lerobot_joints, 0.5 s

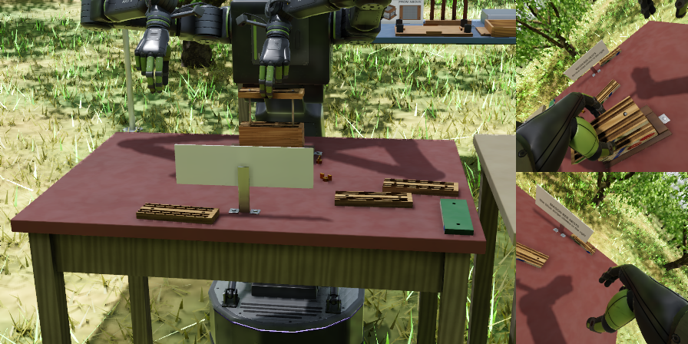R joints 114 72 -94 130 76 -80 59, 418 -263 217, 0 0 -100, 100 0 0, 69, tips 15 5 125, 24 89 126, 6 89 126, -10 40 66, -21 39 60. L joints 114 11 -91 138 79 -96 128, 284 -8 174, -2 -2 -100, -100 0 2, 50, tips 15 -12 124, 23 -77 125, 7 -77 125, -10 -43 56, -22 -42 51. Torso joints 354. Base. Camera 2212 276 616, -93 -15 -32, -16 99 -2
{"right_j1.pos": 114.0, "right_j2.pos": 71.8, "right_j3.pos": -93.9, "right_j4.pos": 129.9, "right_j5.pos": 76.1, "right_j6.pos": -80.1, "right_j7.pos": 59.2, "right_grip.pos": 72, "right_thumb_x.pos": 14.8, "right_thumb_y.pos": 4.6, "right_thumb_z.pos": 124.8, "right_index_x.pos": 24.0, "right_index_y.pos": 89.0, "right_index_z.pos": 125.8, "right_middle_x.pos": 6.5, "right_middle_y.pos": 89.0, "right_middle_z.pos": 125.8, "right_ring_x.pos": -9.8, "right_ring_y.pos": 40.1, "right_ring_z.pos": 65.7, "right_little_x.pos": -21.4, "right_little_y.pos": 38.6, "right_little_z.pos": 59.8, "left_j1.pos": 114.1, "left_j2.pos": 10.6, "left_j3.pos": -91.0, "left_j4.pos": 137.9, "left_j5.pos": 79.2, "left_j6.pos": -95.7, "left_j7.pos": 127.6, "left_grip.pos": 53, "left_thumb_x.pos": 15.1, "left_thumb_y.pos": -11.6, "left_thumb_z.pos": 124.3, "left_index_x.pos": 23.5, "left_index_y.pos": -77.0, "left_index_z.pos": 125.1, "left_middle_x.pos": 6.5, "left_middle_y.pos": -77.2, "left_middle_z.pos": 125.0, "left_ring_x.pos": -9.7, "left_ring_y.pos": -42.9, "left_ring_z.pos": 56.1, "left_little_x.pos": -21.8, "left_little_y.pos": -41.6, "left_little_z.pos": 51.2, "t1.pos": 353.8, "forward.pos": 0.0, "left.pos": 0.0, "turn_left.pos": 0.0}

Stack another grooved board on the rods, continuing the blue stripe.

{"right_j1.pos": 114.0, "right_j2.pos": 71.7, "right_j3.pos": -93.9, "right_j4.pos": 129.9, "right_j5.pos": 76.1, "right_j6.pos": -80.1, "right_j7.pos": 59.2, "right_grip.pos": 73, "right_thumb_x.pos": 14.9, "right_thumb_y.pos": 4.0, "right_thumb_z.pos": 124.8, "right_index_x.pos": 23.2, "right_index_y.pos": 89.5, "right_index_z.pos": 125.7, "right_middle_x.pos": 6.4, "right_middle_y.pos": 89.9, "right_middle_z.pos": 125.8, "right_ring_x.pos": -9.9, "right_ring_y.pos": 40.2, "right_ring_z.pos": 65.3, "right_little_x.pos": -21.2, "right_little_y.pos": 38.6, "right_little_z.pos": 59.9, "left_j1.pos": 110.5, "left_j2.pos": 8.9, "left_j3.pos": -96.3, "left_j4.pos": 139.1, "left_j5.pos": 72.8, "left_j6.pos": -95.1, "left_j7.pos": 130.9, "left_grip.pos": 37, "left_thumb_x.pos": 16.3, "left_thumb_y.pos": -35.7, "left_thumb_z.pos": 120.4, "left_index_x.pos": 22.6, "left_index_y.pos": -65.8, "left_index_z.pos": 123.5, "left_middle_x.pos": 6.1, "left_middle_y.pos": -67.1, "left_middle_z.pos": 122.5, "left_ring_x.pos": -9.8, "left_ring_y.pos": -43.1, "left_ring_z.pos": 55.9, "left_little_x.pos": -21.2, "left_little_y.pos": -40.8, "left_little_z.pos": 51.8, "t1.pos": 353.8, "forward.pos": 0.0, "left.pos": 0.0, "turn_left.pos": 0.0}
